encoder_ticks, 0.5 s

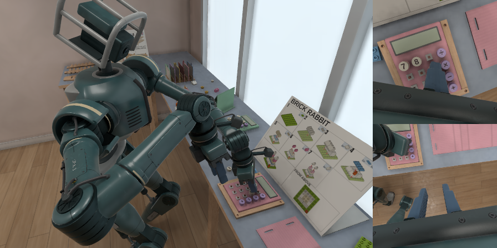R joints 98 59 -75 118 -92 98 23, 441 -243 250, 32 0 -95, 55 -81 18, 31. L joints 68 -6 -72 64 -137 87 62, 556 -89 50, 36 -3 -93, -4 -100 2, 0. Torso joints 308. Base. Camera 467 -709 715, -19 81 -55, 98 21 -3
3165,2718,1196,3390,1004,3165,2307,31,2821,1984,1233,2780,491,3034,2749,0,308,0,0,2048

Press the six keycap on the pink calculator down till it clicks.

3164,2716,1194,3384,1003,3164,2303,31,2797,1988,1217,2770,479,3005,2751,0,307,0,0,2048
